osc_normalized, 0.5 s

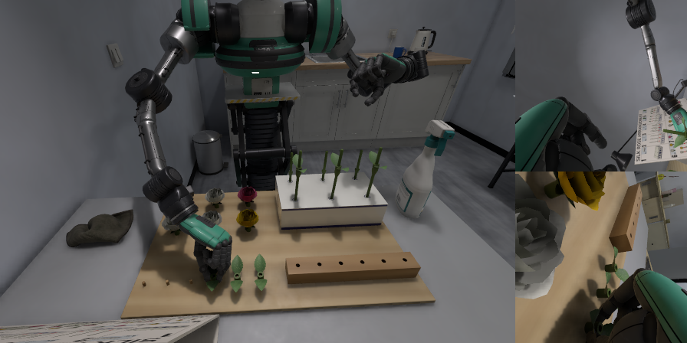R 645 -174 810, 52 -8 -85, 14 99 0, 1, tips 15 34 124, 16 58 126, 6 43 70, -10 40 62, -21 40 55. L 416 198 1107, 73 -52 -45, 25 81 -53, 10, tips 15 -29 124, 15 -65 125, 6 -43 74, -10 -40 66, -22 -39 59. Base. Camera 961 -97 1272, -84 6 -54, 9 100 -3

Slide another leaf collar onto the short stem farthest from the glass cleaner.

[-0.208, 0.038, 0.411, 0.008, -0.012, -0.001, 1.00, 0.000, 0.000, 0.000, 0.000, 0.000, 0.000, 0.000, 0.001, -0.019, 0.001, 0.002, -0.023, -0.005, 0.001, -0.014, 0.000, 0.000, 0.000, 0.000, 0.000, 0.000, 0.80, 0.000, 0.000, 0.000, 0.000, 0.000, 0.000, 0.000, 0.000, 0.000, 0.000, 0.000, 0.000, 0.000, 0.000, 0.000, 0.000, 0.000, 0.000]
